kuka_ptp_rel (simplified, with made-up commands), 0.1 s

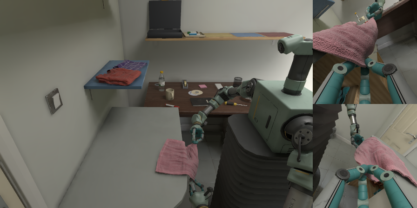R joints 13 63 -56 92 -30 65 116, 340 -214 765, 18 98 -9, 98 -17 8, 0, tips 0 0 145, 1 9 149, -12 0 148. L joints 25 38 -75 80 -20 49 116, 379 29 696, 17 -99 -3, -99 -17 0, 0, tips 0 7 148, 9 -6 149, -6 -3 149. Torso joints 322. Base. Camera 521 699 1543, 7 -88 -48, -100 -7 -2

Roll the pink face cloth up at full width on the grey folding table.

R: PTP_REL {A1 0.08, A2 0.20, A3 0.14, A4 0.52, A5 -0.50, A6 -0.03, A7 -0.92}
R: GRIP(29.1)
L: PTP_REL {A1 0.12, A2 1.79, A3 -0.42, A4 3.22, A5 0.18, A6 -1.96, A7 0.99}
L: GRIP(18.9)
